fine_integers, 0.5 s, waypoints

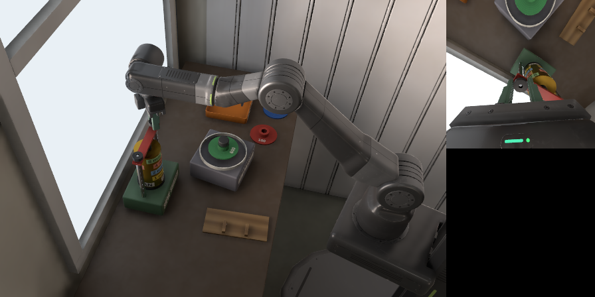R 760 142 259, 0 0 -100, -80 59 0, 29. Camera 124 906 1250, 31 -59 -75, -87 -50 3
75972,14211,25920,14139,-28046,57,2876

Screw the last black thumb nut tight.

75929,14294,26022,8439,-30239,70,3953
